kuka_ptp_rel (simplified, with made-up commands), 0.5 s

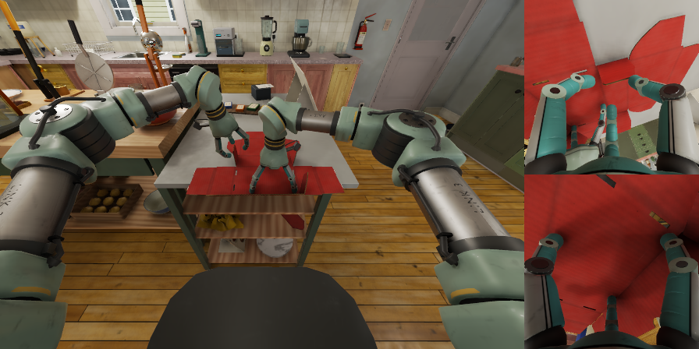R joints 97 14 -97 80 -115 104 32, 548 -36 855, 0 0 -100, -100 -2 0, 142, tips 0 -81 147, 71 41 147, -70 41 147. L joints 100 24 -93 71 -110 89 43, 652 101 927, 24 -22 -94, 91 38 15, 56, tips 0 36 147, 31 -18 147, -31 -18 147. Torso joints 243. Base. Head 0 42. Camera 108 1 1285, 74 0 -67, 0 -100 0

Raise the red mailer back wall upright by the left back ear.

R: GRIP(131.7)
R: SET_index({index_x -1.1, index_y -0.2, index_z -0.2})
R: SET_middle({middle_x 0.2, middle_y -1.2, middle_z 0.2})
L: PTP_REL {A1 -1.80, A2 -1.22, A3 -2.11, A4 0.04, A5 -2.64, A6 0.11, A7 6.03}
L: GRIP(56.0)
